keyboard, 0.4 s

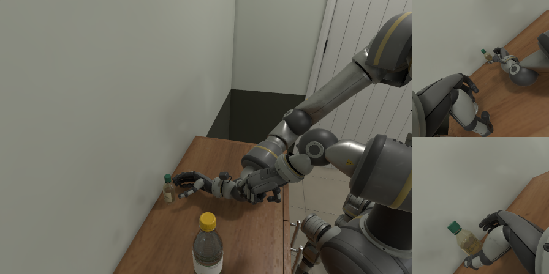R -92 531 560, -93 17 -34, -34 0 94, 64, tips 13 1 104, 18 77 105, 3 78 105, -10 78 102, -23 78 91. L 123 433 408, 0 100 0, 98 0 -18, 27, tips 13 -12 91, 13 -67 91, 5 -36 62, -8 -34 56, -18 -33 50. Camera 581, 0 52 85, 100 1 0

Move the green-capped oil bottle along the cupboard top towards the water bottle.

R> a23 f3 s9 x7 thumb 0 3 0 index 0 -5 0 middle 0 -3 0 ring 0 -3 0 little 0 -5 2
